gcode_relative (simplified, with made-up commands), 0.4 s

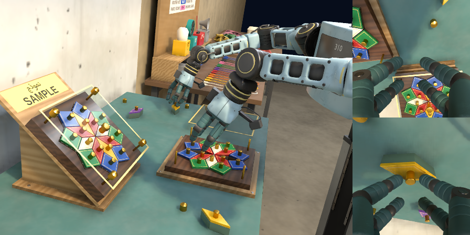R 513 -450 53, 41 9 -91, -22 97 0, 21, tips 18 -19 131, 19 18 131, -19 18 131, -19 -18 131. L 496 190 174, 37 -21 -91, 50 87 0, 22, tips 18 19 132, 19 -19 131, -19 -18 131, -19 18 131. Base. Camera 659 967 522, -11 -93 -36, -99 8 10

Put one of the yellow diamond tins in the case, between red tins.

T1 G91 G1 X0.0 Y0.0 Z0.0 A0.0 B0.0 C0.0 S10.6
T1 M100 (thumb) 0.0 4.9 0.0
T1 M100 (index) 0.0 -5.1 0.7
T1 M100 (middle) 0.0 -4.2 0.3
T1 M100 (ring) 0.0 3.4 0.5
